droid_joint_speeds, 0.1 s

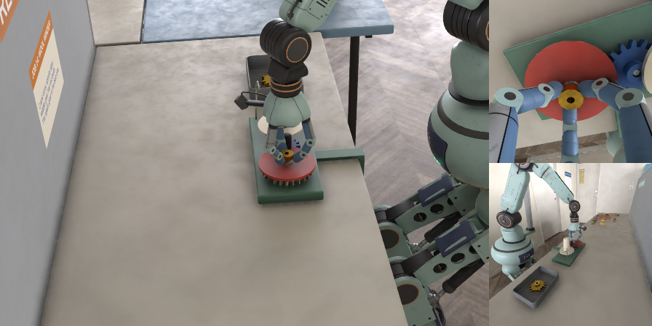R joints -25 19 111 -7 40 166, 392 189 66, 1 0 -100, -72 -69 -1, 22, tips 0 -18 145, 17 9 146, -17 9 146. Torso joints 163. Base. Camera 505 1533 1004, -2 -82 -58, -100 5 -5

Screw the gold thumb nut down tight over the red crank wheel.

[0.00, 0.00, 0.00, 0.02, 0.00, -1.30, 0.82, 0.000, -0.029, 0.005, 0.027, 0.016, 0.006, -0.028, 0.016, 0.006, 0.000, 0.000, 0.000, 0.00]
